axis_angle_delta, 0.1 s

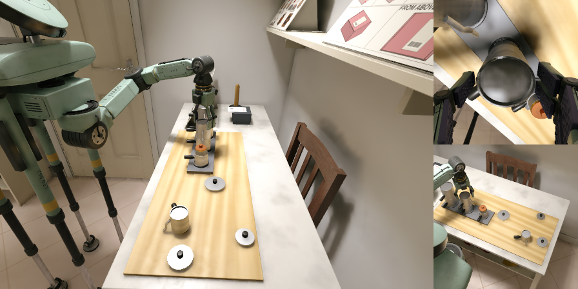R 611 248 165, 0 0 -100, 86 -51 0, 80. Base. Camera 809 -613 584, -13 85 -52, 99 17 3

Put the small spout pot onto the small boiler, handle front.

position: 0.0 -0.2 0.7; rotation: -0.04 0.05 -1.00 0.3
base: 0.0 0.0 0.0
